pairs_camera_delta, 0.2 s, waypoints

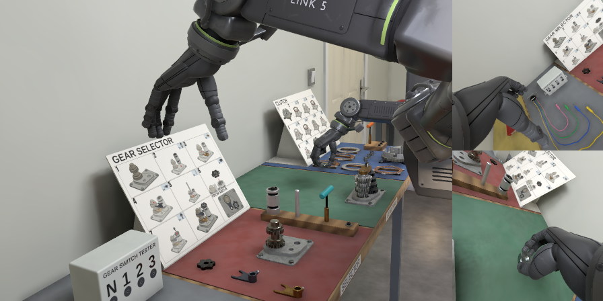R 333 45 1472, 5 96 26, -99 8 -12, 20, tips 13 25 104, 20 56 105, 4 58 105, -8 34 48, -18 34 43. L -48 -27 601, 6 97 24, 85 8 -52, 81, tips 13 10 103, 18 -89 104, 3 -90 105, -11 -90 102, -24 -88 86. Base. Camera 514, -6 -97 -24

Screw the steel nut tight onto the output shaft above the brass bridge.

R: position x=+48 y=-27 z=-41 rotation rx=-0.7 ry=-0.4 rz=-0.5 grip=-15 thumb thumb_x=+1 thumb_y=+14 thumb_z=-4 index index_x=-1 index_y=-6 index_z=-2 middle middle_x=+0 middle_y=-9 middle_z=-3 ring ring_x=+0 ring_y=+0 ring_z=+0 little little_x=+0 little_y=+0 little_z=+0 | L: position x=+0 y=+0 z=+0 rotation rx=+0.1 ry=+0.0 rz=+0.0 | base forward=+0 left=+0 turn_left=+0.0
